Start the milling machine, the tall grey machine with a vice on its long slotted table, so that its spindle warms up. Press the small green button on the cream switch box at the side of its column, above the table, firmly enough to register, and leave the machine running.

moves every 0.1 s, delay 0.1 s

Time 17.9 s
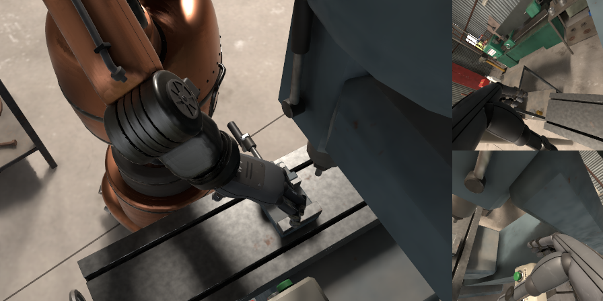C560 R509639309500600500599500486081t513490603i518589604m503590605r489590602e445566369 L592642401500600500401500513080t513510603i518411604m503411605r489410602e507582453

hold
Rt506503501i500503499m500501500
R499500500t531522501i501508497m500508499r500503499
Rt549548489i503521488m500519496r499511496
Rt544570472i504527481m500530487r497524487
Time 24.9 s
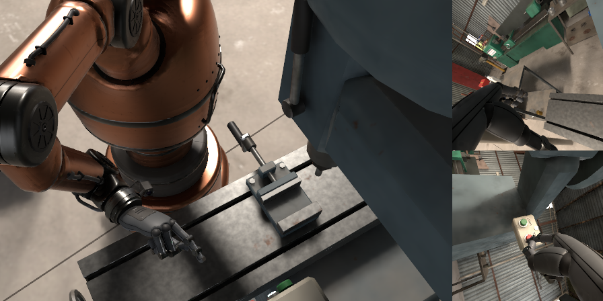C560 R477691303539552424566427484000t527566579i524592602m505534554r492531549e436612322 L591642401500600500401500513080t513510603i518411604m503411605r489410602e507582453

R500500500
hold
hold
hold
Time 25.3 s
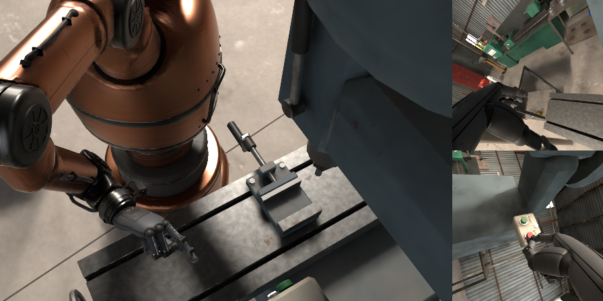C560 R475692303539553425567427484000t527566579i524592602m505534554r492531549e434613322 L592642401500600500401500513080t513510603i518411604m503411605r489410602e507582453

hold
hold
hold
hold
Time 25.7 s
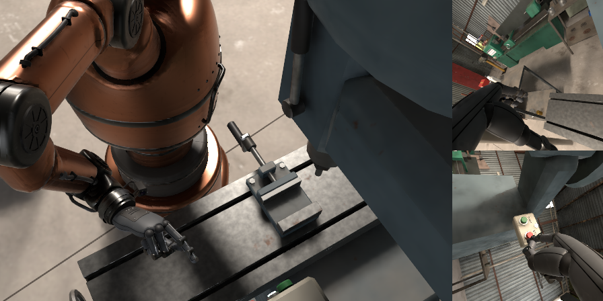C560 R475692303539553425567427484000t527566579i524592602m505534554r492531549e434613322 L591642401500600500401500513080t513510603i518411604m503411605r489410602e507582453

hold
hold
hold
hold
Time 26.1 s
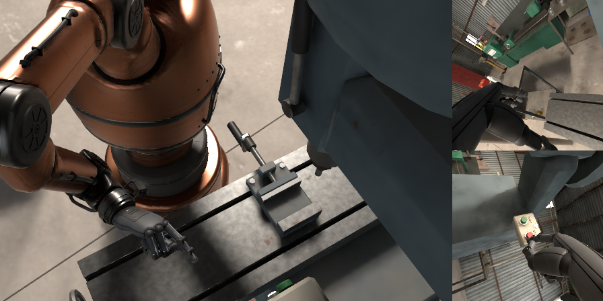C560 R475692303539553424567427484000t527566579i524592602m505534554r492531549e434613322 L591642401500600500401500513080t513510603i518411604m503411605r489410602e507582453

hold
hold
hold
hold
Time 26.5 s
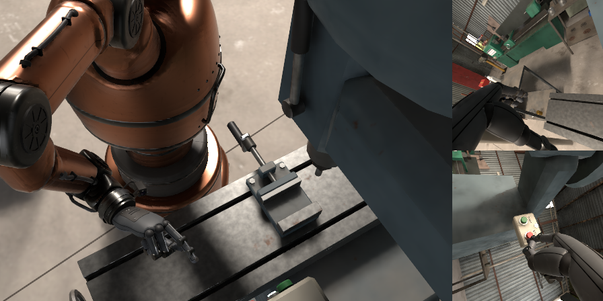C560 R475692303539553425567427484000t527566579i524592602m505534554r492531549e434613322 L591642401500600500401500513080t513510603i518411604m503411605r489410602e507582453

done
